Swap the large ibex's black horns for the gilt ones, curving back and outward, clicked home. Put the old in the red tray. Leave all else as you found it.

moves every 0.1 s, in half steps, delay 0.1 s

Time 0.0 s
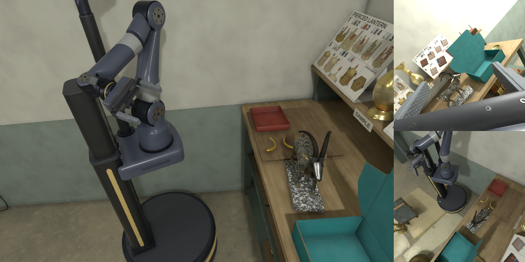C536 R460584401588513454452538421110e453541490

hold
B501497500
B504489500
B507479500
B511469500
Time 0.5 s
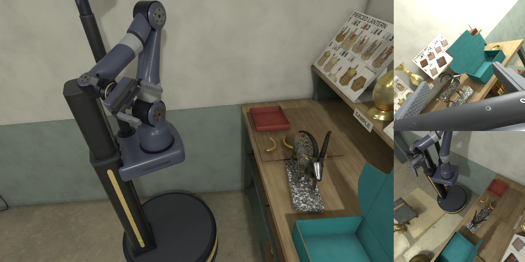C536 R463584398588513454452538421110e456541486

B514460500
B517452500
B519446500
B520442501
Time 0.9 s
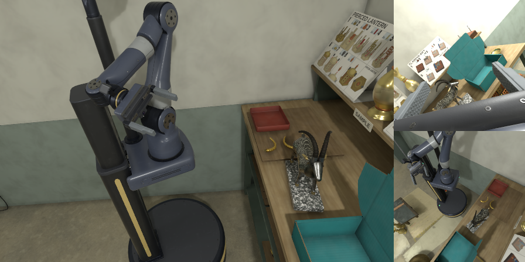C536 R477584381588513454453538421110e471541470

B521439501
R501500498 B522439500
B522439500
B520442500
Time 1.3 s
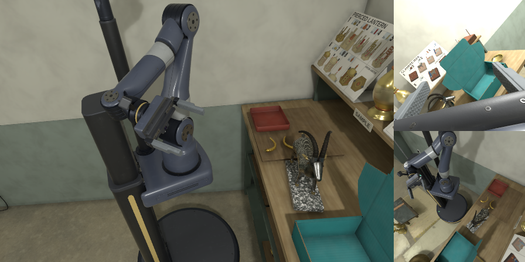C536 R497584360588513454453538420110e490541449

B518447500
B516453500
B514461500
B511470500
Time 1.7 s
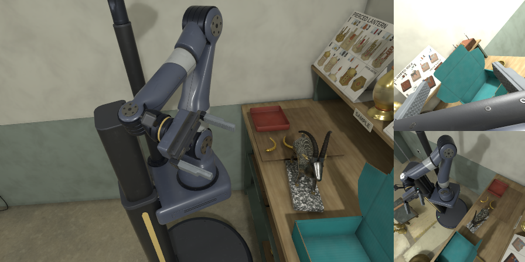C536 R511584342588513454453538421110e504541432

B507480500
B503490500
hold
hold
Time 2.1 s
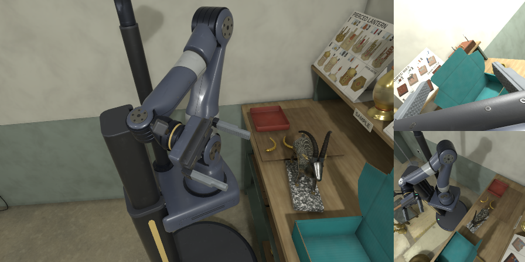C536 R515584338588513454453538420110e508541427

hold
hold
R525510513496492507500
R550520531492482516500
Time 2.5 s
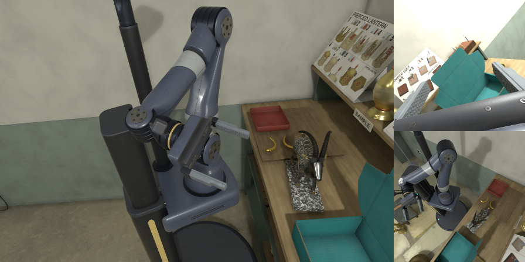C536 R517585339589514456454536419110e508541429

R561524536481472529500
R562522531471464538495
R556520526463462542500
R549518523460460542490
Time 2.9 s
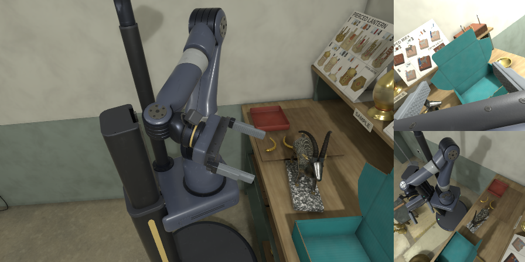C536 R530590347591531474470507405105e503543437

R544516519458460541500
R544516519456458537495
R544514519456456534500
R542514515456454531494
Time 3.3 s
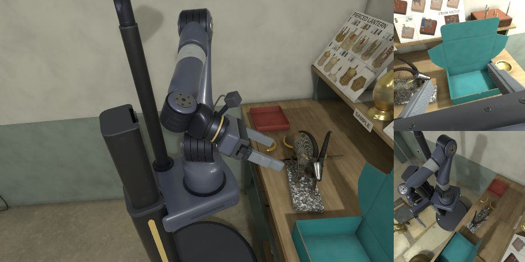C536 R540594351586550489505471404095e494543439

R542512515457454527500
R542512515457454524495
R544512516455452522500
R542512515455452522495
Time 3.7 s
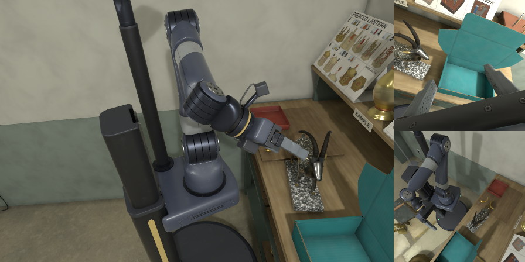C536 R549597355577564499544446428084e484542435

R542512515455452520500
R542510515455452517495
R542510515453450516500
R542510515454450514495
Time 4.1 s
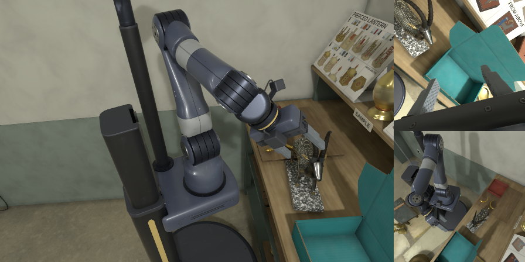C536 R557599358568574501569437466074e479541431

R542510515454450511500
R541510516454450511495
R541512516454450511500
R541512516454450511495
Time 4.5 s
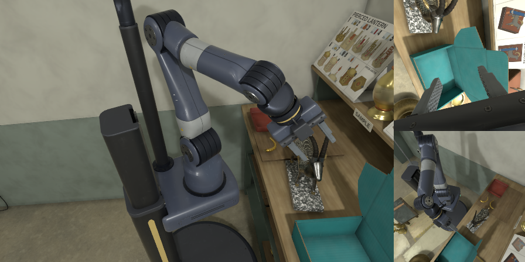C536 R568602362559580498578443524064e475540423

R538510516454448508500
R537510518454448508495
R535510521454450508500
R533510523454450508494
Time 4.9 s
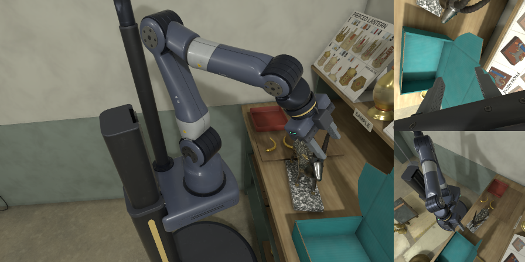C536 R576604366556582491562465570054e474539417

R528512523455450507500
R526512525454448506495
R522512526452448507500
R518514531455448507495
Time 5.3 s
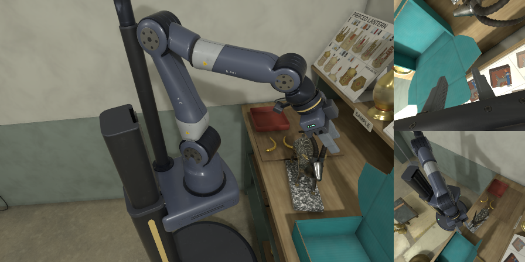C536 R581606371557581485535494594043e474539414

R512518539455446507500
R504522548458448507495
R486534567472454508500
R470548579484460510500
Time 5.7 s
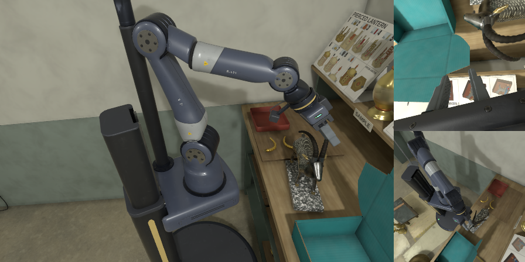C536 R582612383559579483491528596033e469540410

R468560567494472513500
R474562544503484515500
R486554523504494511500
R496536507502498504500
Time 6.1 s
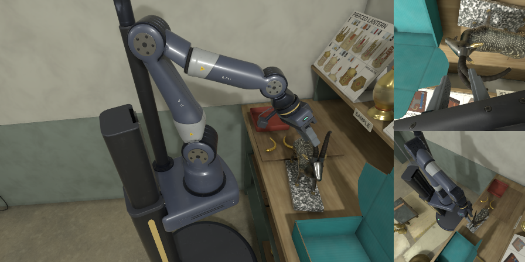C536 R576625393554584489475528593033e469540408

R502518501
hold
hold
hold
R509512495
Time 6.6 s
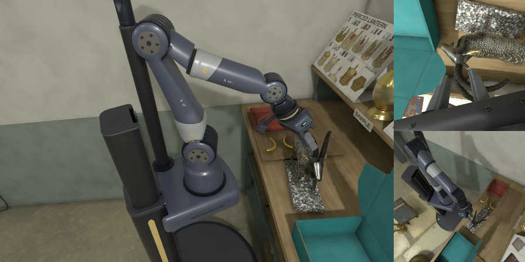C536 R576627393553584489475528593033e471539408

R519526493
R521530494
R518524494
R514518496
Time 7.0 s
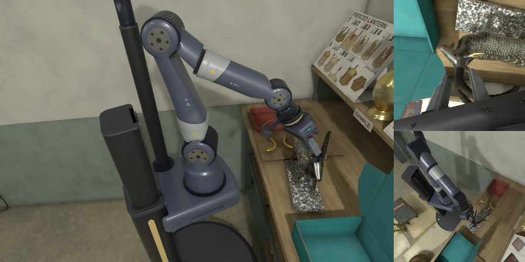C536 R580633392553584489475528593033e479538407

R510514498
R506508499
hold
R500500500
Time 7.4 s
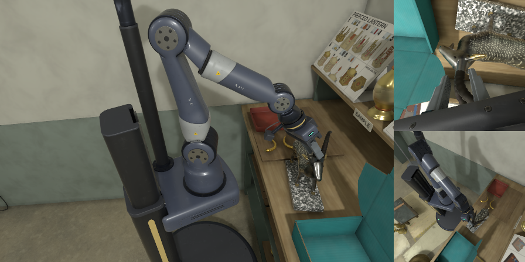C536 R582635392553584489475528593033e482537406

R500500500500500500467
hold
hold
hold
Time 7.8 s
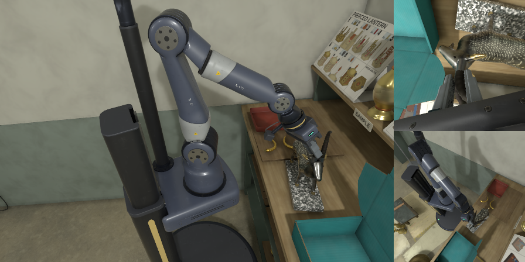C536 R581635392553584489475528593017e482537406

R501498498
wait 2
R501494498
R501490498
R501482498
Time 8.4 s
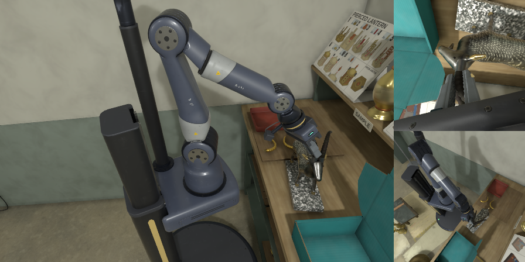C536 R582634392553584489475528593015e481537406

R500478497
R500470500
R500466500
R500478500
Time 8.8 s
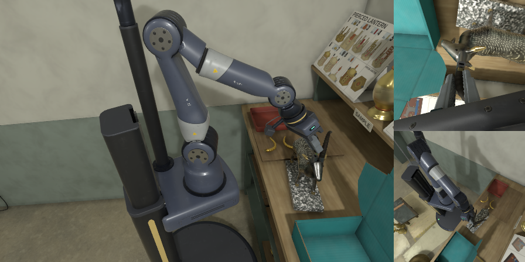C536 R581628392553584489475528593015e477538407

hold
hold
R502472507498496493500
R505448522493488486500
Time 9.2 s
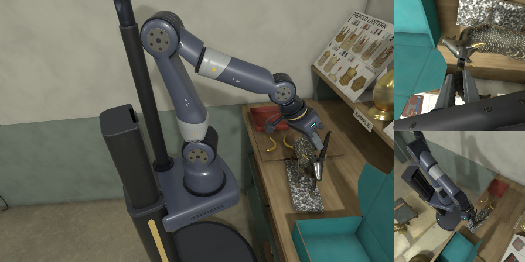C536 R582627392554584489474528592015e477538407

R506450552485470487500
R509466580478452489500
R511484590472444493500
R509500589469442497500
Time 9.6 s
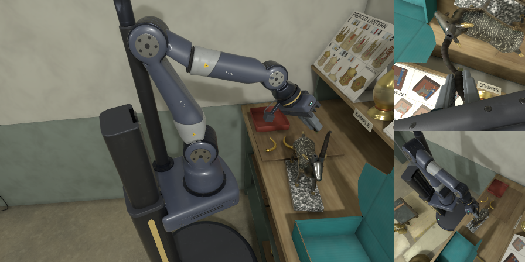C536 R583617408564576495451546574015e468540403

R509510589466440497500
R508516590466440497500
R505520590466440497500
R505524590466440497500
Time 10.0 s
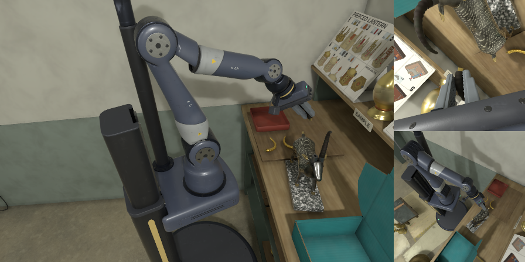C536 R585620427566575504428562531015e475539399

R507526589466442497500
R508530593466442497500
R507532594467444496500
R506534596465442495500
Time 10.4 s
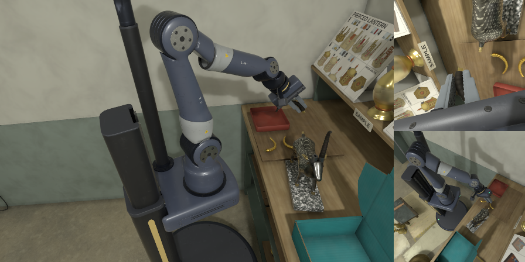C536 R586626447564576513426565482015e487537402

R504538595467442493500
R507540594467444493500
R506544596466444490500
R506546596466444490500
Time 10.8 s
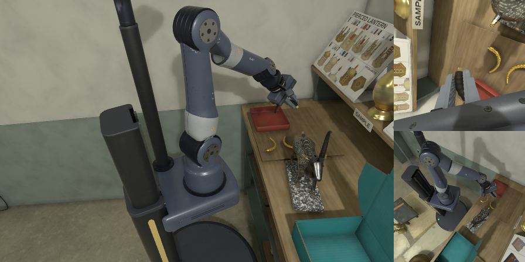C536 R587635468562576520448559438015e501538413

R506546596468444489500
R506548596469444487500
R506552596472444487500
R506554596472446487500
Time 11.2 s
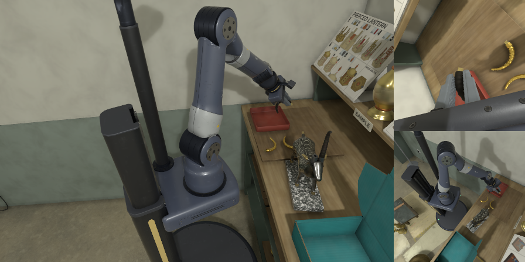C536 R588644487560576526480545413015e510541424

R506556593472446484500
R506560593471446481500
R507562589473446483500
R505566588473446483500
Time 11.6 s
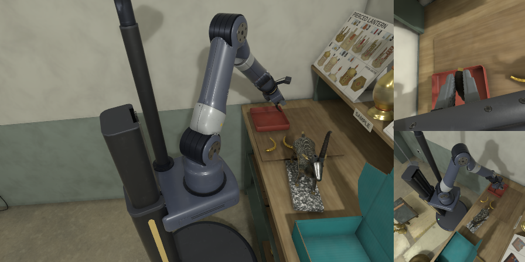C536 R590659511556575534528522406015e523552445

R505572585477450484500
R504582579480456486500
R506586562482468490500
R502582541488480495500
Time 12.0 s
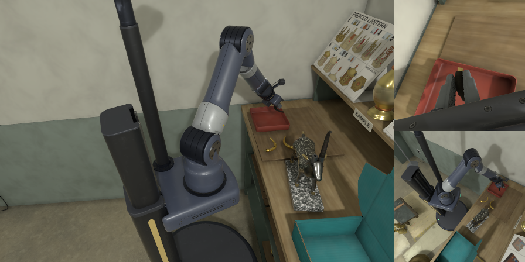C536 R590676528552576539558503418015e530566460

R500568518494490498500
R500552503
R500532497
R500520497
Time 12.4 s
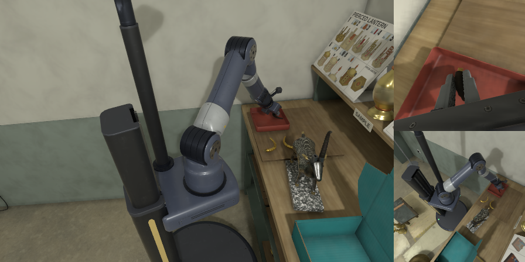C536 R591688531551576539561500421015e534575466

hold
R500500497
hold
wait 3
R499496494
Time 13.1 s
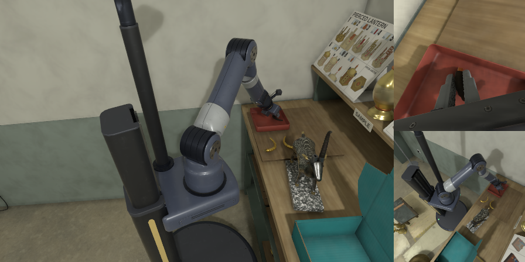C536 R591690531551576539561500421015e534576467

hold
hold
hold
R498498499500500500518
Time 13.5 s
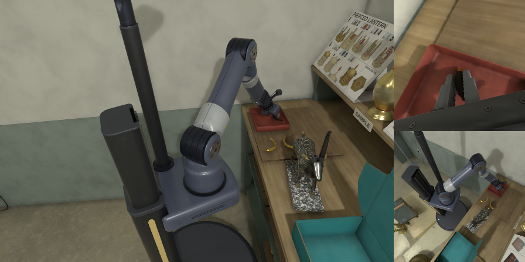C536 R591689530551576539561500421015e534575466

hold
hold
hold
R497484495
